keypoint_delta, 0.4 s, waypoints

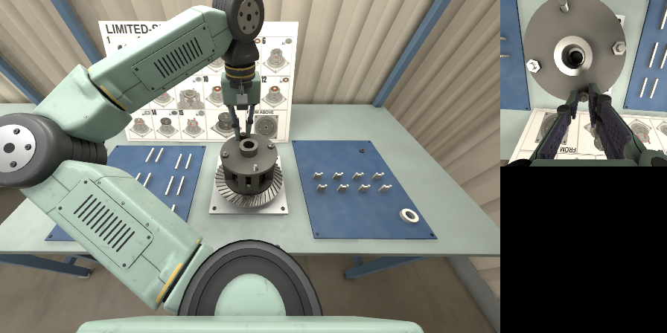R -21 296 379, 0 100 0, -100 0 -7, 16. Base. Head 0 50. Camera 459, 0 77 64, 100 0 0

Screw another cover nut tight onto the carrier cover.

R500500500501500470498500530
